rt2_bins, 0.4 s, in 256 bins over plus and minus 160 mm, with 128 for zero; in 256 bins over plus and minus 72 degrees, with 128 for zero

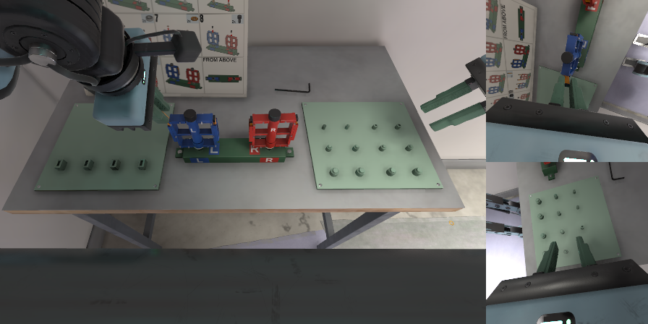R 493 -369 95, 0 61 -79, 100 1 0, 36. L 449 134 153, 34 -6 -94, -94 1 -34, 11. Base. Head 0 60. Camera 190 0 441, 50 0 -87, 0 -100 0

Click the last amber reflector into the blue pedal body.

0 128 128 128 128 128 128 172 137 127 128 132 152 127 255 128 128 128 128 128
